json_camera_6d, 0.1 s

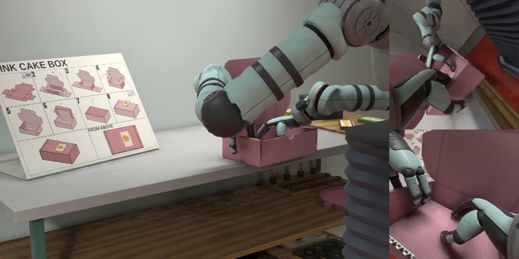R 190 53 1601, -41 91 -11, -68 -22 70, 40, tips 15 15 104, 18 69 105, 4 68 104. L 117 49 1521, -5 96 27, -76 14 -63, 30, tips 13 -19 104, 18 -62 105, 4 -62 105. Base. Camera 385, -2 -98 -20
{"right": {"position": [0.190, 0.053, 1.601], "rotation": [-0.610, -0.360, -0.705, -0.680, -0.218, 0.700], "gripper": 0.040, "thumb": [0.015, 0.015, 0.104], "index": [0.018, 0.069, 0.105], "middle": [0.004, 0.068, 0.104]}, "left": {"position": [0.117, 0.049, 1.521], "rotation": [0.643, 0.242, -0.727, -0.764, 0.139, -0.630], "gripper": 0.030, "thumb": [0.013, -0.019, 0.104], "index": [0.018, -0.062, 0.105], "middle": [0.004, -0.062, 0.105]}, "base": [0.000, 0.000, 0.000]}

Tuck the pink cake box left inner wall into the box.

{"right": {"position": [0.190, 0.059, 1.602], "rotation": [-0.613, -0.360, -0.704, -0.679, -0.216, 0.702], "gripper": 0.046, "thumb": [0.012, 0.010, 0.105], "index": [0.018, 0.068, 0.105], "middle": [0.003, 0.070, 0.105]}, "left": {"position": [0.112, 0.048, 1.526], "rotation": [0.629, 0.375, -0.681, -0.764, 0.140, -0.629], "gripper": 0.027, "thumb": [0.012, -0.019, 0.104], "index": [0.018, -0.060, 0.105], "middle": [0.004, -0.059, 0.105]}, "base": [0.000, 0.000, 0.000]}
